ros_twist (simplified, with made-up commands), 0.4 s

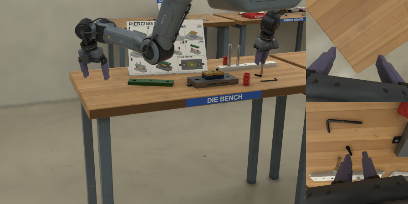R 390 -505 93, 29 -7 -96, 13 99 -3, 26. L 558 317 116, 11 -22 -97, -88 -48 1, 94. Base. Camera -956 1050 566, 78 -53 -32, -56 -83 -1

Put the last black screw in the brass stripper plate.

right_twist: {linear: {x: 0.023, y: -0.074, z: -0.048}, angular: {x: 0.02, y: -0.30, z: -0.24}}
right_gripper: {position: 0.026}
left_twist: {linear: {x: 0.000, y: 0.000, z: 0.000}, angular: {x: 0.00, y: 0.00, z: 0.00}}
left_gripper: {position: 0.094}
cmd_vel: {linear: {x: 0.000, y: 0.000}, angular: {z: 0.000}}
